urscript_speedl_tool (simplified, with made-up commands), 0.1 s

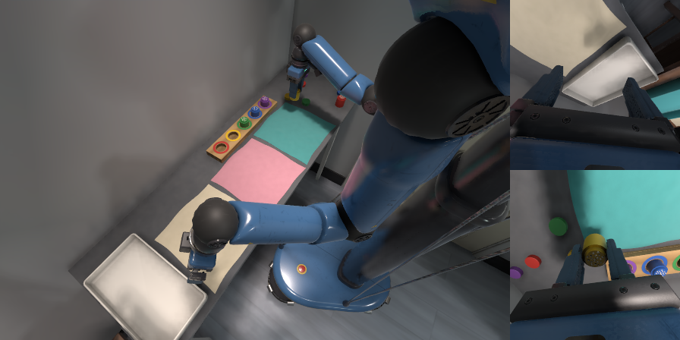R 161 645 825, 0 100 0, -58 1 -82, 37. L -140 590 155, -33 95 0, -2 0 -100, 94. Base. Camera 748, -1 83 56, 100 1 0

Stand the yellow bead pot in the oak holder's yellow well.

right: speedl(in_tool([-0.070, 0.178, 0.002, 0.00, 0.00, 0.00]), a=5)
right: rq_move(171)
left: speedl(in_tool([0.000, 0.000, 0.000, 0.00, 0.00, 0.00]), a=5)
left: rq_move(0)
set_base([0.000, 0.000, 0.00])
